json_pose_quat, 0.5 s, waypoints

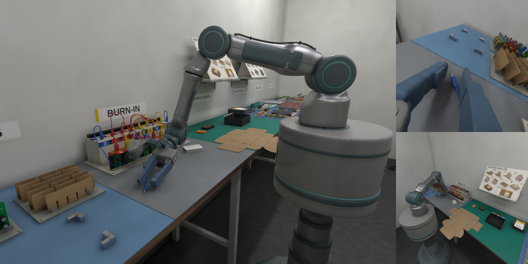R 482 462 833, -18 90 -40, 97 23 9, 31. Base. Camera -37 881 1177, 55 -79 -27, -82 -57 0
{"arm": {"position": [0.482, 0.462, 0.833], "rotation": [0.407, -0.497, -0.671, -0.369], "gripper": 0.031}, "base": [0.000, 0.000, 0.000]}

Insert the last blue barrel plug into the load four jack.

{"arm": {"position": [0.487, 0.460, 0.823], "rotation": [0.397, -0.516, -0.658, -0.379]}}
